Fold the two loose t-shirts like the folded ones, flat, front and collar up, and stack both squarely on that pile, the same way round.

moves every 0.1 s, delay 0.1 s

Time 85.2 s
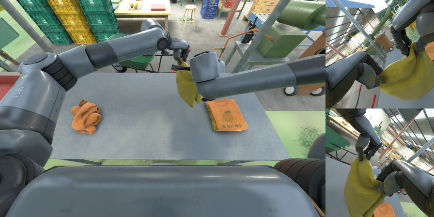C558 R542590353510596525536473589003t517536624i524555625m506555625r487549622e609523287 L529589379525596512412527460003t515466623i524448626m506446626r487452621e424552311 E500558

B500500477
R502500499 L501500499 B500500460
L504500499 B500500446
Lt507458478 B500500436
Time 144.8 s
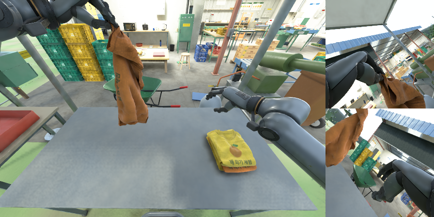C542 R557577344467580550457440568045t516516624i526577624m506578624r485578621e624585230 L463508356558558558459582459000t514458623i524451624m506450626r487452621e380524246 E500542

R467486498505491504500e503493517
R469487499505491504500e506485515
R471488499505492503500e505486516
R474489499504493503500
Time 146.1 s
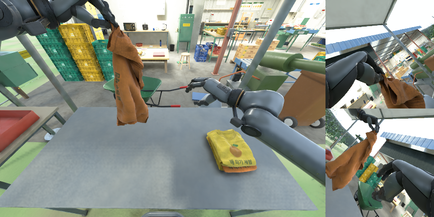C542 R534567343450571550450429550045t516516624i526577624m506578624r485578621e625580243 L463507356558558558459582459000t514458623i524451624m506450626r487452621e380524246 E500542

hold
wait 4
Le499504502
hold
Le498506503
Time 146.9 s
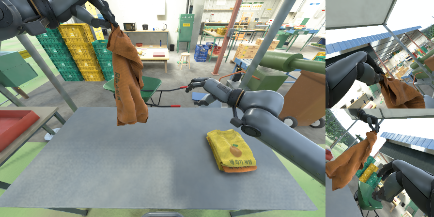C542 R534567343450571550450429550045t516516624i526577624m506578624r485578621e625580243 L463507356558557558459582460000t514458623i524451624m506449626r487452621e380525246 E500542

hold
L500501500e498507503
Le498508504
hold
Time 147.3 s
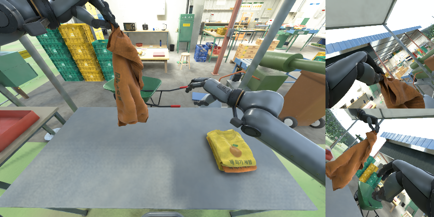C542 R534567343450571550450429550045t516516624i526577624m506578624r485578621e625580243 L463507356558557558459582460000t514457623i524451624m506449626r487452621e379527247 E500542

Le498509505
L501500499e497514507
L500501500e497515508
L501499500500501500500e497517510
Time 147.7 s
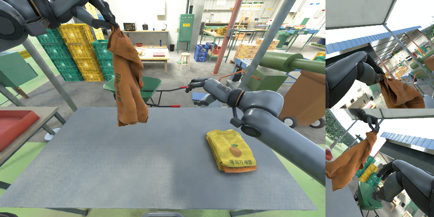C542 R534567343450571550450429550045t516516624i526577624m506578624r485578621e625580243 L463508356558558558459582459000t514457623i524451624m506449626r487452621e378532249 E500542

Le498521514
Le498526515
Le499530517
Le502532521
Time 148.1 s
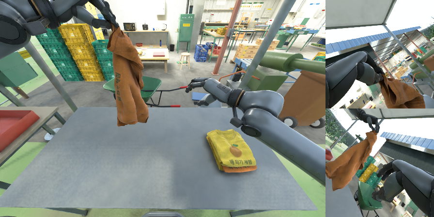C542 R534567343450571550450429550045t516516624i526577624m506578624r485578621e625580243 L463507356558558557459582459000t514457623i524451624m506449626r487452621e377544257 E500542

Le505536525
Le509537526
Le513535527
Le517535528
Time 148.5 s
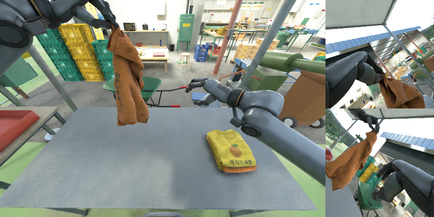C542 R534567343450571550450429550045t516516624i526577624m506578624r485578621e625580243 L463508356558558557459582459000t514457623i524451624m506449626r487452621e380556265 E500542

Le520534527
Le523532526
L500499499e527528527
L501499500500498500500e522521520
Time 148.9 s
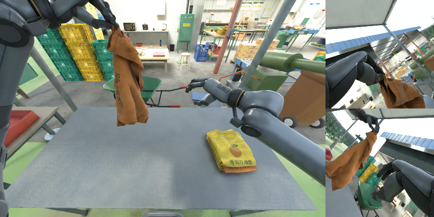C542 R534567343450571550450429550045t516516624i526577624m506578624r485578621e625580243 L463508356558557557459582459000t514457623i524451624m506449626r487452621e388571277 E500542

L501499501501495500500e510508508
L502499500500493500500
L502500499500492500500
L502499499501491500500
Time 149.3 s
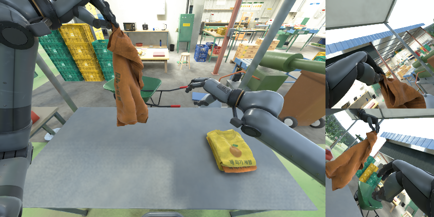C542 R534567343450571550450429550045t516516624i526577624m506578624r485578621e625580243 L463508356555557561462582457000t514457623i524451624m506449626r487452621e394576282 E500542

L502500501500491500500
L503500501500491500500
L503500501500490500500
L503499500500489500500
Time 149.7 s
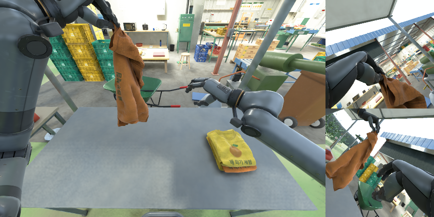C542 R534567343450571550450429550045t516516624i526577624m506578624r485578621e625580243 L464508357546557568468582452000t514457623i524451624m506449626r487452621e393575282 E500542

L503499500500488500500
L503500501500488500500
L503500501500488501500
L503500501500488501500
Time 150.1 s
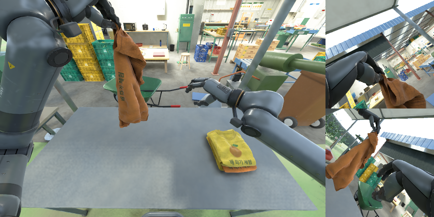C542 R534567343450571550450429550045t516516624i526577624m506578624r485578621e625581243 L465508357533557575477582447000t514457623i524451624m506449626r487452621e394573284 E500542

L503500500500488500500
L504500500500488500500
L504499500500488500500
L503499500500487500500
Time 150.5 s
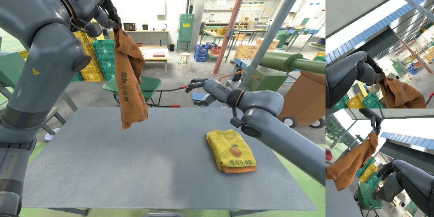C542 R534567343450571550450429550045t516516624i526577624m506578624r485578621e625581243 L466508358519558580487582444000t514457623i524451624m506449626r487452621e396569288 E500542

L503500500500487500500
L503500500500487500500
L503500499500487500500
L504500499500487500500
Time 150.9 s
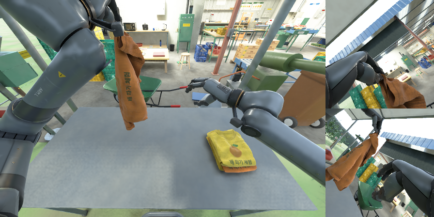C542 R534567343450571550450429550045t516516624i526577624m506578624r485578621e625581243 L466508358503558582498582442000t514457623i524451624m506448626r487452621e400563292 E500542

L504500499500488500500
L503499499500488501500
L503499499500488501500
L503500499500488500500
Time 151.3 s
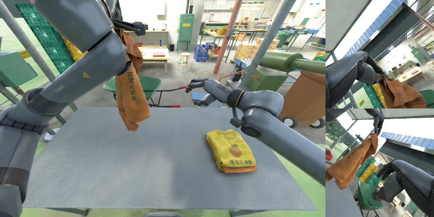C542 R534567343450571550450429550045t516516624i526577624m506578624r485578621e625581243 L467508358485557581510582444000t514457623i524451624m506448626r487452621e407556299 E500542

L503500499500488500500e513486509
L503499499500488500500
L502499498500489500500
L502500498500490500500
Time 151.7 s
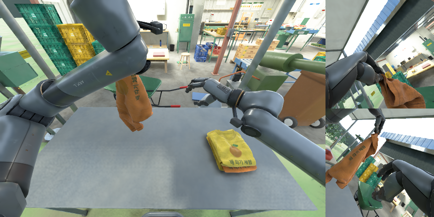C542 R534567343450571550450429550045t516516624i526577624m506578624r485578621e625581243 L468507357472557577519582446000t514457623i524451625m506448626r487452621e411552302 E500542

Re500501500 L504498499500492500500e521503510
L504498499501493500500e546534517
L503499499501492500500e562550516
L501502500499490500500e561544508
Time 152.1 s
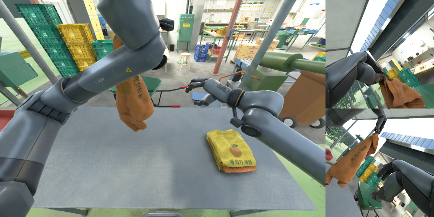C542 R534567343450571550450429550045t516516624i526577624m506578624r485578621e625581243 L469506356463557574526582450000t514457623i524451625m506448626r487452621e423556307 E500542

L500502499499490501500e541524502
L499501498500492501500
L498499498501495500500e507502500
hold
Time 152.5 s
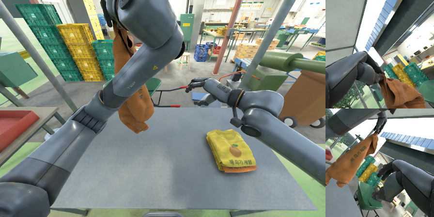C542 R534567343450571550450429550045t516516624i526577624m506578624r485578621e624581243 L469507356454557568532582452000t514457623i524451625m506448627r487452621e441568309 E500542

hold
L501500500
hold
hold
